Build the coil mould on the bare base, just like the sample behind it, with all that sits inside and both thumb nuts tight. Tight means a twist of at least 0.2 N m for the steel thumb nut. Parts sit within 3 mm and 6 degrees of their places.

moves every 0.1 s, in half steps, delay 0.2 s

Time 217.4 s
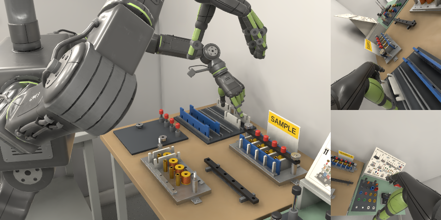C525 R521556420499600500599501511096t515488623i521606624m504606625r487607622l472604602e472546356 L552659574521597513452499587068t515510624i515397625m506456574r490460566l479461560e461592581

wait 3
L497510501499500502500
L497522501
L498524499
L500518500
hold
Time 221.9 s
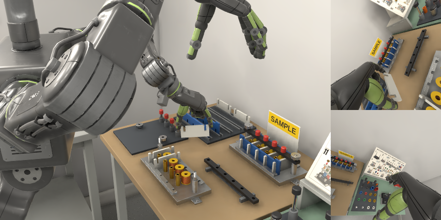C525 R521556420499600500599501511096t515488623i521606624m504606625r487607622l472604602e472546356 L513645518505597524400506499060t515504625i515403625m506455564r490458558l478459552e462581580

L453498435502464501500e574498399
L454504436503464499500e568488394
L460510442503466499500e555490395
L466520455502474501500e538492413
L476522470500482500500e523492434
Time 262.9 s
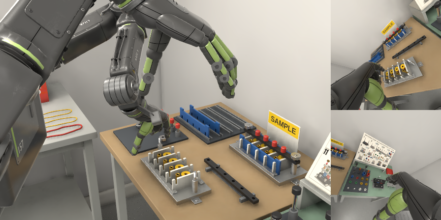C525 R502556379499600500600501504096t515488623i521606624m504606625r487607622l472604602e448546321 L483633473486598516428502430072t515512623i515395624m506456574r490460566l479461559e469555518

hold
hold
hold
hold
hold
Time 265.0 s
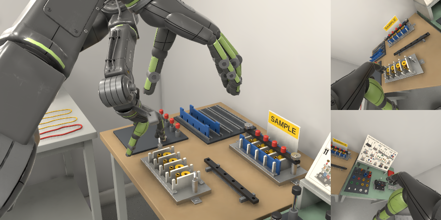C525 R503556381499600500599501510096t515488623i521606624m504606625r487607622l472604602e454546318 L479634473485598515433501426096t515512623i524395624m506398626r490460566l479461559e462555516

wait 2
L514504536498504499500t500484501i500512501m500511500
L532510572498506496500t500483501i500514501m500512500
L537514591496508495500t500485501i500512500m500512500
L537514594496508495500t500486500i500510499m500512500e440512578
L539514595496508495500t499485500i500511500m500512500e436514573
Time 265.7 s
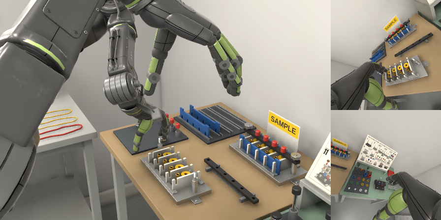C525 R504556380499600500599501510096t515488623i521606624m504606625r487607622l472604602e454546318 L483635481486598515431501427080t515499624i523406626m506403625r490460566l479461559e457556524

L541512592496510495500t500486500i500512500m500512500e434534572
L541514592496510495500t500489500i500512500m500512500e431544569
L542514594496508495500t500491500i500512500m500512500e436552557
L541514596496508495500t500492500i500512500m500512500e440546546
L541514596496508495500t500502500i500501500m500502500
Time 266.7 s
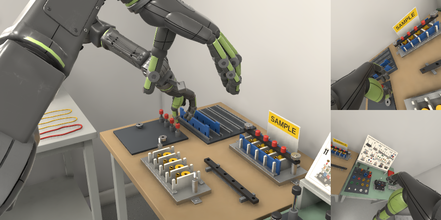C525 R503556381499600500599501510096t515488623i521606624m504606625r487607622l472604602e454546318 L506644533494599508420500440021t516470624i524434625m506433625r490460565l479461559e426572553

L543512593496508495500t500493498i500504499m500504499r500500499l501500499
L540514589496508495500t498515505i501493502m500495503r500500502l500500502
L541516584496508495500m500496502
L537518575496506495500t499511503
L532522563496506495500r500500501
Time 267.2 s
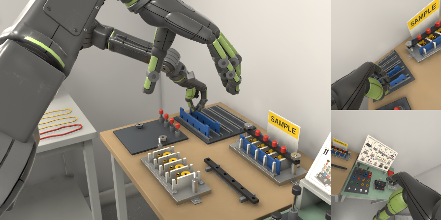C525 R503556381499600500599501510096t515488623i521606624m504606625r487607622l472604602e453546318 L518649559497600504415500447004t516460621i523441624m506440623r490460564l479461558e425577554

L524526547
L514528527499502497500
L508524510
L502518501
hold
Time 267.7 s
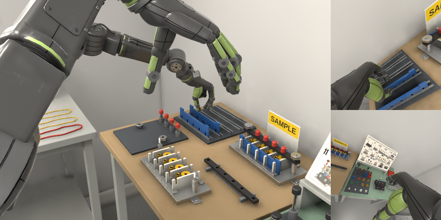C525 R503556381499600500599501510096t515488623i521606624m504606625r487607622l472604602e453546318 L525656575499600501413499451019t515470624i523436625m506436625r490460566l478461560e432582551

hold
hold
hold
L499498497
hold
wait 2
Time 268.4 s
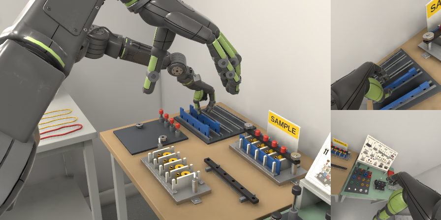C525 R503556381499600500599501510096t515488623i521606624m504606625r487607622l472604602e453546318 L526659576499600501413500451019t515470624i523436625m506436625r490460566l478461560e434584550

hold
hold
hold
L499494495
hold
L498496496
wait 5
L497508498500502500500
L497520498498502499500
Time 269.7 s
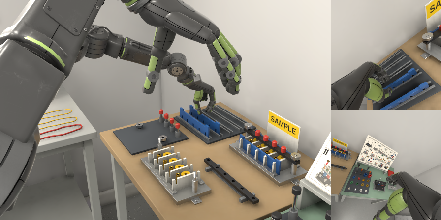C525 R503556381499600500599501510096t515488623i521606624m504606625r487607622l472604602e453546318 L526659575499600501413500451019t515470624i523436625m506436625r490460566l478461560e434583550

L498520499
L498514499
L498506499
hold
hold
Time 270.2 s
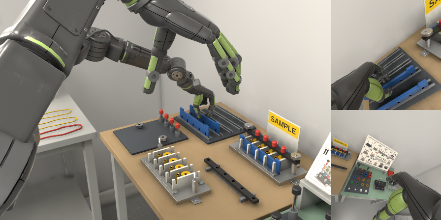C525 R503556381499600500599501510096t515488623i521606624m504606625r487607622l472604602e453546318 L526664575499600500412500452019t515470624i523436625m506436625r490460566l478461560e434586550

L498496496t500494500i500505500m500505500
hold
L498498499t500494500i500505500m500505500
Lt500495500i500506500m500505500
Lt500495500i500505500m500505500
Lt500495500i500506500m500505500
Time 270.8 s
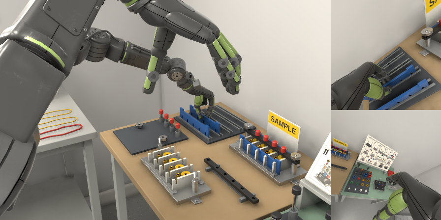C525 R503556381499600500599501510096t515488623i521606624m504606625r487607622l472604602e453546318 L526664575499600500412500452008t515464625i523441626m506441625r490460566l478461560e434586550

Lt500498499i500502499m500501499
L498498496t501493497i500503498m500502498r500500498l501500499
Lm500502498r500500497l501500497
Li499504499m500503499r500500497
Lr500500497l500500497
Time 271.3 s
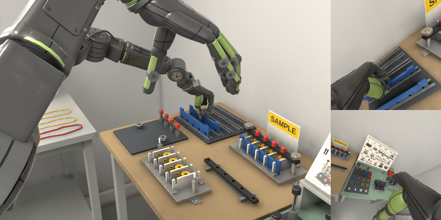C525 R503556381499600500599501510096t515488623i521606624m504606625r487607622l472604602e453546318 L526664575500600501412500452003t515462625i524444626m506444625r490460566l479461559e435586550

Lr500500497
hold
Lr500499498l500499498
hold
L497492498
L497474498
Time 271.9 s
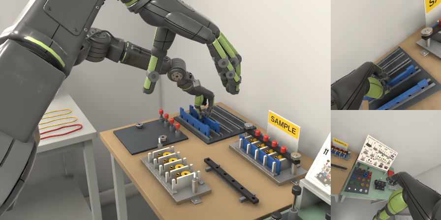C525 R503556381499600500599501510096t515488623i521606624m504606625r487607622l472604602e453546318 L526664575500600501412500452002t515462624i524445626m506444625r490459560l479460554e435586550

L498452496
Re502500501 L493434484e486466508
L489428468500502500500
L483442443
L477462421
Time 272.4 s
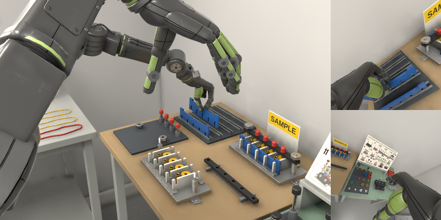C525 R503556381499600500599501510096t515488623i521606624m504606625r487607622l472604602e453546318 L525654573500600501412500452002t515462624i524445626m506444626r490459560l479460554e432582551

L473476408
L471484404500502500500
L470488401e492488502
L472490402
L471492399499502502500
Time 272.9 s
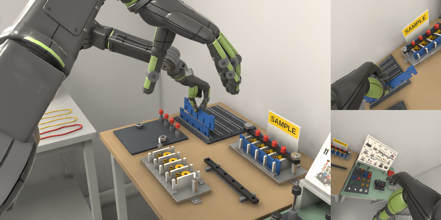C525 R503556381499600500599501510096t515488623i521606624m504606625r487607622l472604602e453546318 L519646553500600501412501453002t515462624i524445626m506444626r490459560l479460554e424577555

L471492399
L470492401
L471492404e529488487
L473492405500502500500
L472494409
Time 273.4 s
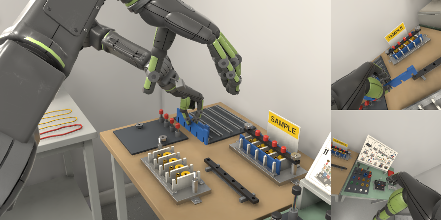C525 R503556381499600500599501510096t515488623i521606624m504606625r487607622l472604602e454546318 L512644526501600501411501454002t515462624i524445626m506444626r490459560l479460554e426575554

L473502419
L479510429
L484518449
L488524465499502502500e529504482
L494520483
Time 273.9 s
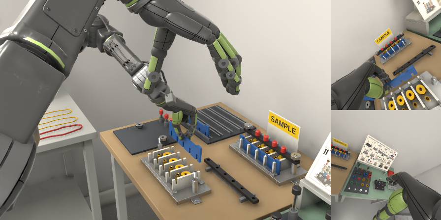C525 R503556381499600500599501510096t515488623i521606624m504606625r487607622l472604602e454546318 L505645501501600501411501454002t515462624i524445626m506444626r490459560l479460554e436574549

L496516495
hold
hold
hold
hold
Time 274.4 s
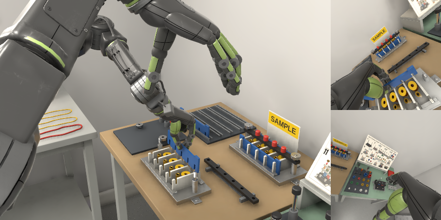C525 R503556381499600500599501510096t515488623i521606624m504606625r487607622l472604602e453546317 L504650498500600500411500455002t515462624i524445626m506444626r490459560l479460554e439576547

L498498499
hold
hold
L499500502
hold
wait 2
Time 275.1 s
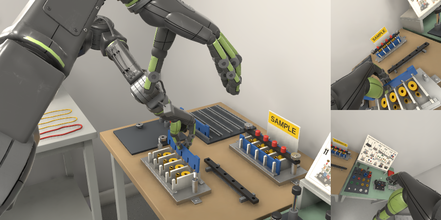C525 R503556381499600500599501510096t515488623i521606624m504606625r487607622l472604602e453546317 L504650498500600500411500455002t515462624i524445626m506444626r490459560l479460554e439576547

hold
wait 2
L497498501503498495500
L495500501505496491500
L495502501502496492500
L497500501501498494500
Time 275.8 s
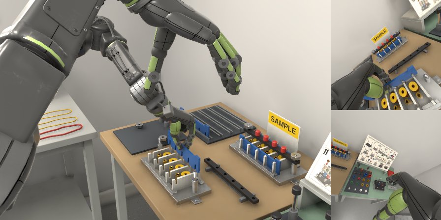C525 R503556381499600500599501510096t515488623i521606624m504606625r487607622l472604602e453546317 L504651499503600502411503454002t515462624i524445626m506444626r490459560l479460554e439576547

L497502501502498497500t501494499m500504498r500499499
L498506499
L498510499
L497512501
L497514501
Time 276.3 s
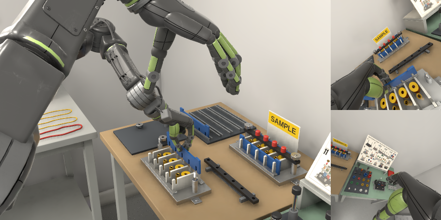C525 R503556381499600500599501510096t515488623i521606624m504606625r487607622l472604602e453546317 L504652499506600503412507453002t515462625i524445626m507445625r490458559l479460554e440578547

L498514499
L498514499
L498512499
L498510499
L497508501
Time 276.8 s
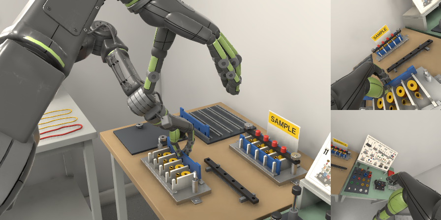C525 R503556381499600500599501510096t515488623i521606624m504606625r487607622l472604602e453546317 L504657499506600503412507453002t515462625i524445626m507445625r490458559l479460554e441580546

hold
hold
hold
hold
hold
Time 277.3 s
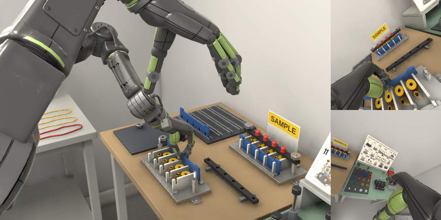C525 R503556381499600500599501510096t515488623i521606624m504606625r487607622l472604602e453546317 L504659499506600503412507453002t515462625i524445626m507445625r490458559l479460554e441581546

hold
hold
hold
L498496499
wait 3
Lt501497499i500502499m500502499
Lt500501500i500501500m500501500
Lt500502500i500498500m500498500
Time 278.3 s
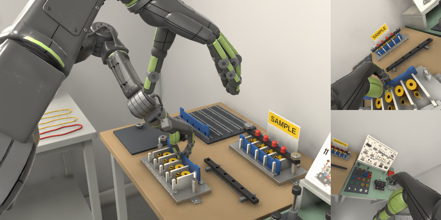C525 R503556381499600500599501510096t515488623i521606624m504606625r487607622l472604602e453546317 L504659499506600503412507453002t515462625i524445626m507445625r490458559l479460554e441581546

Lt500504500i500495500m500495500
Lt500505500i500493500m500494500r500501502l500500501
Li500495500r500500503l500501503
Lt500501500r499499503l500501504
Lm499500500r499500503l501501504
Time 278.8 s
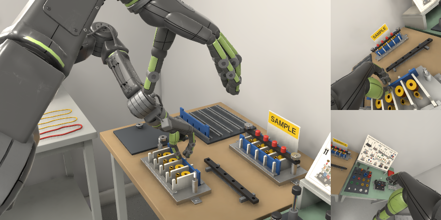C525 R503556381499600500599501510096t515488623i521606624m504606625r487607622l472604602e453546317 L504658499506600503412507453009t515466625i524442626m507441625r490458559l478460554e441581546

Ll500500502
Lr500500502l500500502
L497492501r500500502
L499476502t500500499e496482502
L499460506t500503499i500497500m500497500r500501501l501500500
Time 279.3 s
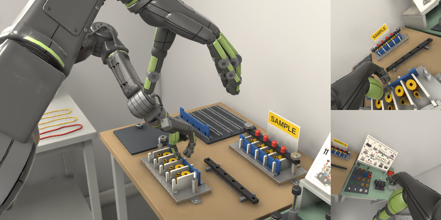C525 R503556381499600500599501510096t515488623i521606624m504606625r487607622l472604602e453546317 L504659499506600503412507453014t515468625i524438626m506439625r490458564l478461559e441581546

L503454530
L508456558i500498500
L511472579499500502500
L513486592498500503500e444494527
L516496595e453496521
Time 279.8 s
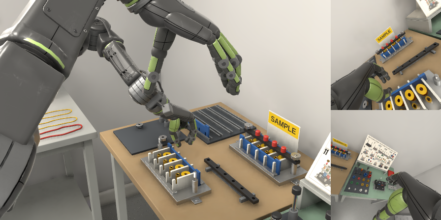C525 R503556381499600500599501510096t515488623i521606624m504606625r487607622l472604602e453546318 L505650504506600503412507453019t515470624i524436626m506436625r490459566l479461559e435576550

L516500595499500502500
L516502595
L516500595499500502500
L516500595
L516502595499500502500e492498502
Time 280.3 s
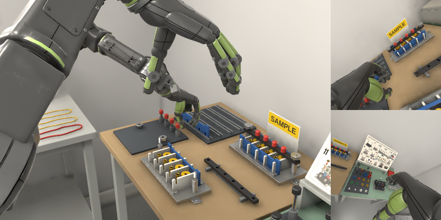C525 R503556381499600500599501510096t515488623i521606624m504606625r487607622l472604602e454546318 L510649532503600502412504453020t515471624i524436626m506436625r490459566l479461559e422577555

L515504593
L515504585500498500500
L511512576501498503500
L511516564
L506520545
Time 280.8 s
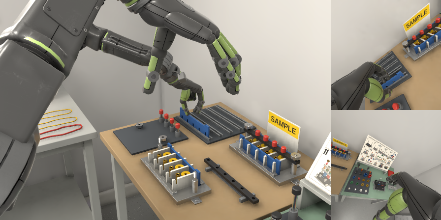C525 R503556381499600500599501510096t515488623i521606624m504606625r487607622l472604602e454546318 L514650558501600500412501452020t515471624i524436626m506436625r490459566l479461559e419578556

L504524528
L502520513
L499514502
L497506498
L497500498500500500500
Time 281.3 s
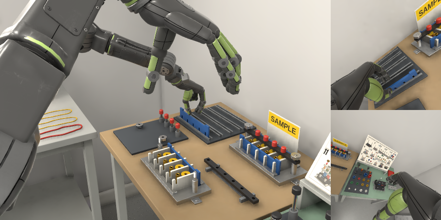C525 R503556381499600500599501510096t515488623i521606624m504606625r487607622l472604602e453546318 L516657570499600501412500452020t515471624i524436626m506436625r490459566l479461559e423580555

hold
hold
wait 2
L498496496
L499496495
hold
